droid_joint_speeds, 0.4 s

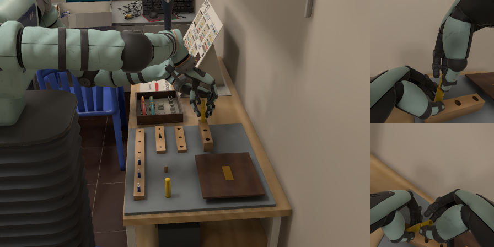R joints 90 16 -86 74 80 -96 129, 553 44 109, 0 -1 -100, 96 -28 0, 15, tips 12 26 105, 21 53 105, 5 53 105. L joints 27 14 -13 88 66 -58 48, 552 49 66, -1 -82 -57, -100 1 0, 11, tips 12 -27 104, 21 -51 106, 6 -50 106. Torso joints 286. Base. Camera 392 -1082 661, 8 87 -48, 100 -9 0

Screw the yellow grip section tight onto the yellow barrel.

[-0.24, 0.49, 0.13, 0.24, -0.18, 1.61, -2.83, 0.75, 0.000, 0.000, 0.000, 0.000, 0.000, 0.000, 0.000, 0.000, 0.000, 0.00, 0.00, 0.00, -0.01, 0.01, 0.01, -0.01, 0.78, -0.001, 0.007, 0.000, -0.003, -0.009, 0.000, 0.000, -0.007, 0.000, 0.002, 0.000, 0.000, 0.000]
